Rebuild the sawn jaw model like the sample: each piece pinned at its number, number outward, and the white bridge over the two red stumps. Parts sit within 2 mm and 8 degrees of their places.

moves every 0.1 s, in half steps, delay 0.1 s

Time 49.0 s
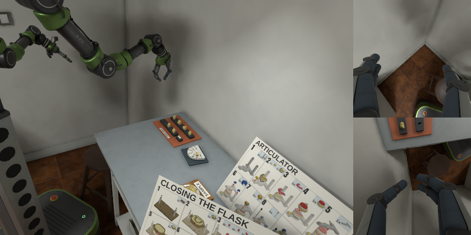C533 R491656591499600500414499450020t500481646i512518646m488518646e426610512 L315667658510580559596509473126t500575645i512426647m488426647e295625543

hold
hold
hold
B499497500
B495490499
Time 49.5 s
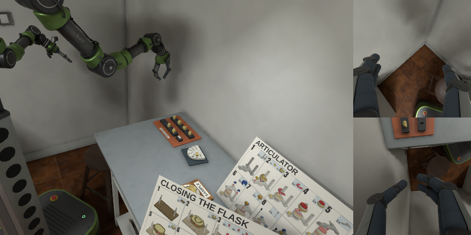C533 R490655592500600500415500448020t500481646i512518646m488518646e426610512 L315666658510580560596509473126t500575645i512426647m488426647e295625543

B488479499
B482467499
B477456499
B473449498
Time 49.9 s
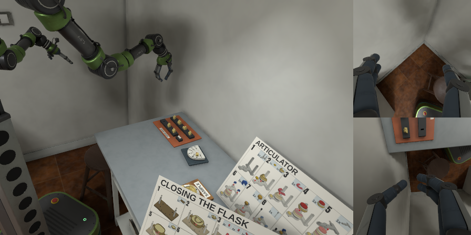C533 R496655583500600499414500448020t500481646i512518646m488518646e434610500 L321667650510580559596508473126t500575645i512426647m488426647e303625531

B469444498
B468441498
B468440498
B470443498
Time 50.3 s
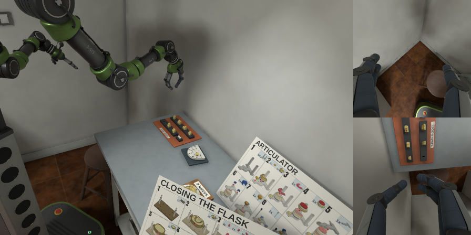C533 R512655559500600500414500449020t500481646i512518646m488518646e449610477 L338666626510580560596509472126t500575645i512426647m488426647e318625509

B472449498
B476456498
B481464498
B486474499
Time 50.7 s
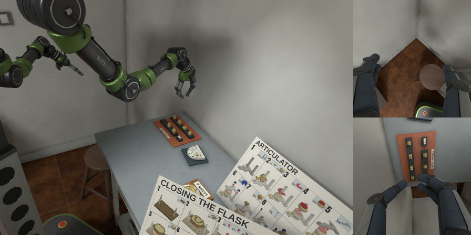C533 R526656538500600500414500449020t500481646i512518646m488518646e461610459 L352666607510580560595509472126t500575645i512426647m488426647e330625491

B492485499
hold
hold
hold
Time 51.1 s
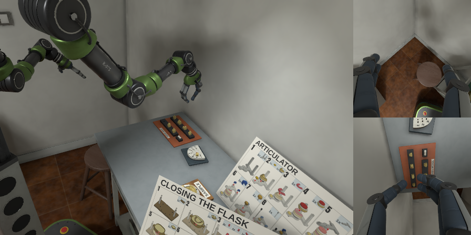C533 R529656533500600500414500449020t500481646i512518646m488518646e463609455 L355666602510580560595509471126t500575645i512426647m488426647e333625488

hold
hold
hold
hold
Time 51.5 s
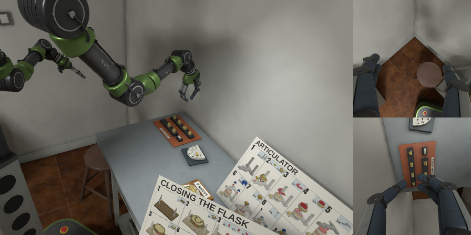C533 R529655534500600500414500449020t500481646i512518646m488518646e463610455 L355667603511580559595509471126t500575645i512426647m488426647e333625488

hold
hold
hold
hold
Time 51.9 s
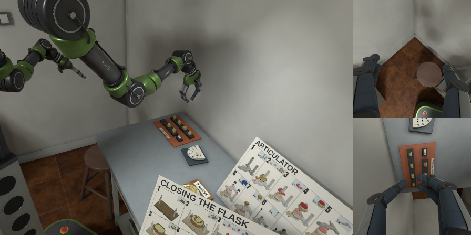C533 R529656533500600500414500449020t500481646i512518646m488518646e463610455 L355666602511580559595509471126t500575645i512426647m488426647e333625488

hold
hold
hold
R500506497e502504504 L500506497e499506504
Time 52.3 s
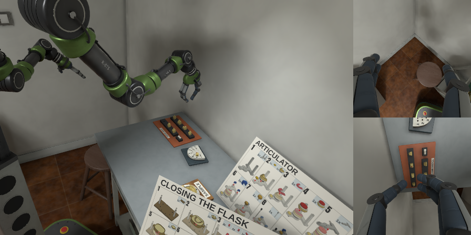C533 R529655533500600500414500449020t500481646i512518646m488518646e463610455 L355666602511580559595509471126t500575645i512426647m488426647e333625488

R498520499e502518504 L498520499e499520504
R498536499e502536504 L500536500e499538504
R498554499e502550504 L500554500e500550503
R500568497e502556501 L501568498e500558503
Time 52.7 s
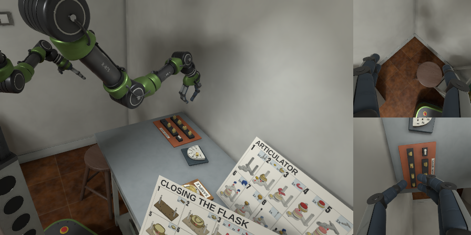C533 R529659533500600500414500449020t500481646i512518646m488518646e463614455 L355670602511580559595509471126t500575645i512426647m488426647e333629488

R500568497e502558501 L500568497e500558503
R500564497e502556501 L500564497e500558503
R500558497e502556504 L500558497e500558503
R500558497e502556504 L500558497e500558503
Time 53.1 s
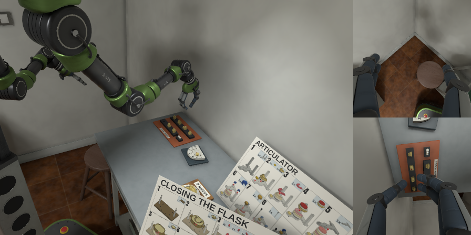C533 R529669533500600500414500449020t500481646i512518646m488518646e463623455 L355680603511580559595509471126t500575645i512426647m488426647e333638488

R500558497e502556504 L500558497e500558503
R500558497e502556504 L500558497e500558503
R500556497e502556504 L500556497e500558503
R500556497e502556504 L500556497e500558503
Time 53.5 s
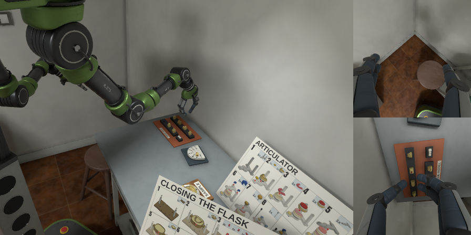C533 R529678533500600500414500449020t500481646i512518646m488518646e463632455 L355690602511580559595509471126t500575645i512426647m488426647e333647488

R500554497e502556504 L500552497e500558503
R500546497e502556504 L498544499e499558504
R500530497e502542504 L498530499e499544504
hold
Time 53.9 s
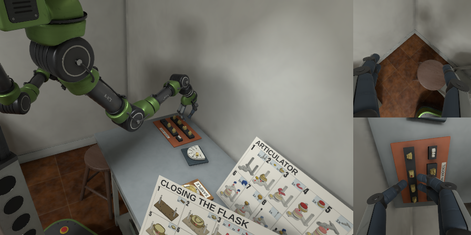C533 R529687533500600500414500449020t500481646i512518646m488518646e463641455 L355698602511580559595509471126t500575645i512426647m488426647e333656488

hold
hold
R498500499
hold
hold
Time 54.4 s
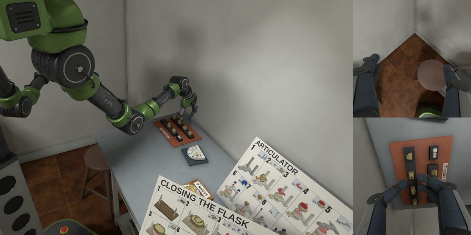C533 R529688533500600500414500449020t500481646i512518646m488518646e463642455 L355699602511580559595509471126t500575645i512426647m488426647e333658488

Rt500499500i500501500m500501500
R498488499506500495500t500497500i500503500m500503500
R498482499510500493500
R498498503
R497524508504500498500
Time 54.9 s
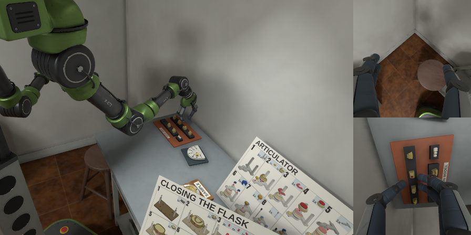C533 R529686534502600503414503449025t500478646i512520647m488520646e462643453 L355699603511580559595509471126t500575645i512426647m488426647e333658488

R499546509498498503500
R500554507494498505500
R502544504494500505500
R500532500495500504500
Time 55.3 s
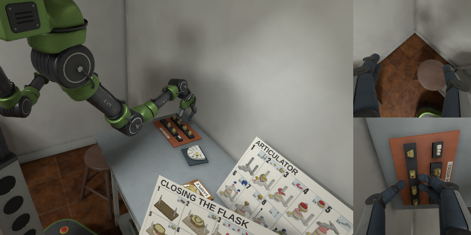C533 R529693535501600502414502449026t500478646i512521647m488521647e463642455 L355699603511580559595509471126t500575645i512426647m488426647e333657488

hold
hold
hold
R500500497
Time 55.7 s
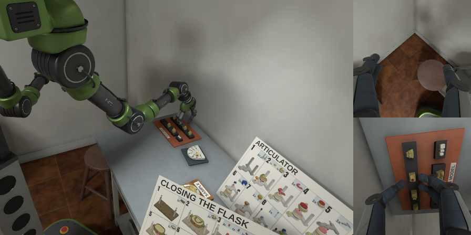C533 R529696535500600500414500449026t500478646i512521647m488521647e463642456 L355699602511580559595509471126t500575645i512426647m488426647e333658488

hold
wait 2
R500508497
R500518497
R500528497
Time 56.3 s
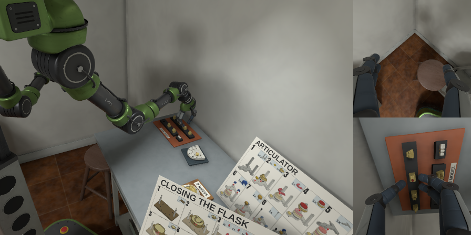C533 R529696535500600500414500449026t500478646i512521647m488521647e463642456 L355699602511580559595509471126t500575645i512426647m488426647e333658488

R501530498
R501526498
R500522497
R498514499
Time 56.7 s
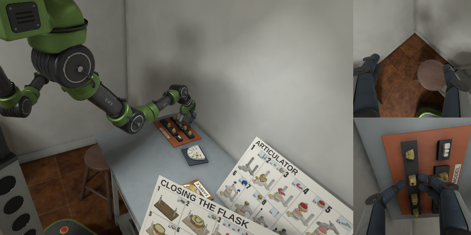C533 R529701535500600500414500449026t500478646i512521647m488521647e463641456 L355699603511580559595509471126t500575645i512426647m488426647e333658488

R498510499
hold
hold
hold
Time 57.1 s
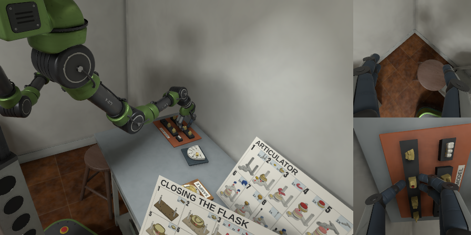C533 R529703535500600500414500449026t500478646i512521647m488521647e463641456 L355699602511580559595509471126t500575645i512426647m488426647e333658488

R500498497
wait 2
Rt500505500i500495500m500495500
R498498496
Rt500505500i500495500m500495500
Rt500505500i500495500m500495500
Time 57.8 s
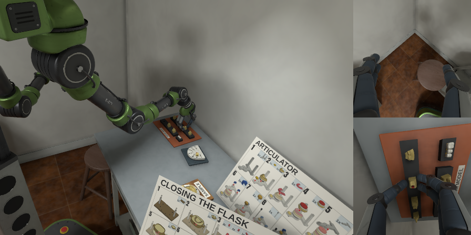C533 R529703535500600500414500449017t500482646i512517647m488516647e463641456 L355699602511580559595509471126t500575645i512426647m488426647e333658488

Rt500502499i500499499m500499499
Rt500506498i500496499m500496499
Rt500508497i500494498m500494498
Rt500508497
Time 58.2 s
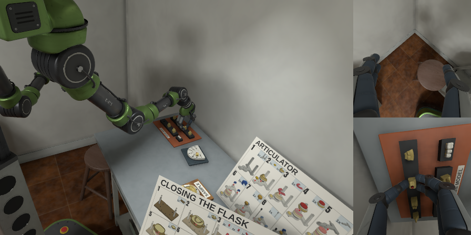C533 R529703535500600500414500449012t500486645i512515646m488514646e463642456 L355699602511580559595509471126t500575645i512426647m488426647e333658488

Ri500494498m500494498
R500496497i500494498
R500492497m500494498
R500488497
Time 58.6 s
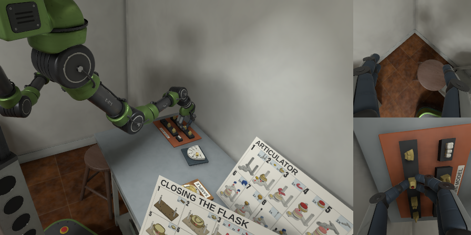C533 R529702535500600500414500449011t500486645i512514646m488514646e463642456 L355699602511580559595509471126t500575645i512426647m488426647e333658488

R500482497
R500478497
R500478497
R500480500
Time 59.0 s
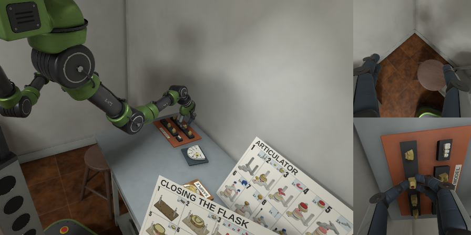C533 R529700535500600500414500449011t500486645i512514646m488514646e463642456 L355699602511580559595509471126t500575645i512426647m488426647e333658488

hold
hold
R500496497
hold
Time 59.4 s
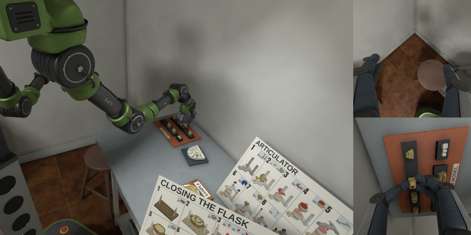C533 R529698535500600500414500449011t500486645i512514646m488514646e463642456 L355699603511580559595509471126t500575645i512426647m488426647e333658488

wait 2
R499480494503500495500
R500466493508502489500
R502458480522502469500
R504462463535504451500 L500498497
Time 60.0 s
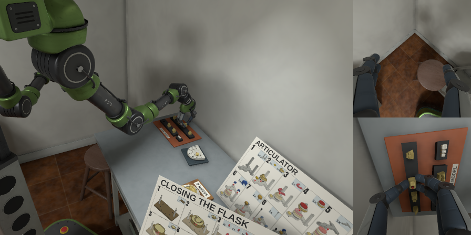C533 R529696535503600502414504449011t500486645i512514646m488514646e461644453 L355699603511580559595509471126t500575645i512426647m488426647e333658488

R507470446545500434500
R510474434549494424500
R512480428545484424500
R512484428538476426500
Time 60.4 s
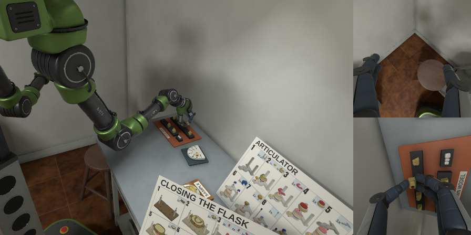C533 R531691528535591523421542454011t500486645i512514646m488514646e447656434 L355699602511580559595509471126t500575645i512426647m488426647e333658488

R512488432528472436500
R512492438519468445500
R513496440512464455500
R516496440507462459500
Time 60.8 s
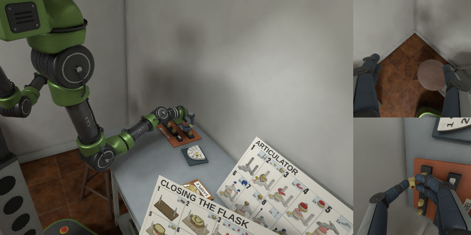C533 R534688518558570541447571453011t500486645i512514646m488514646e437660419 L355699602511580559595509471126t500575645i512426647m488426647e333657488

R517496438502460467500
R517496438496458470500
R519496435487454476500
R520500431477450481500
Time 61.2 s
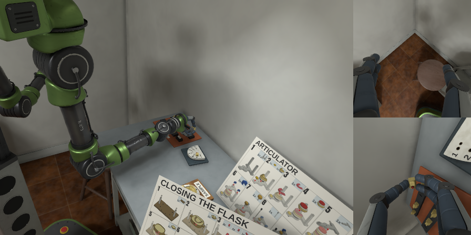C533 R537687510560558554472579446011t500486645i512514646m488514646e434661413 L355699602511580559595509471126t500575645i512426647m488426647e333657488

R525500424465444487500
R526502418450438494500
R528504416436438504500
R529506418425442513500
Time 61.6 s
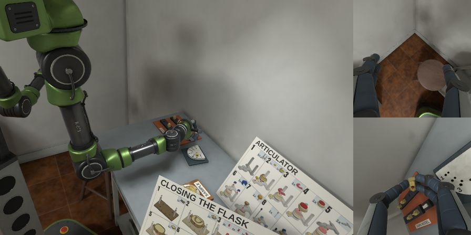C533 R540687500548564560497569428011t500486645i512514646m488514646e438660413 L355699602511580559595509471126t500575645i512426647m488426647e333657488

R528504422418452522500
R528504429413460529500
R525504437411470535500
R525506444412476541500t500505498i500493497
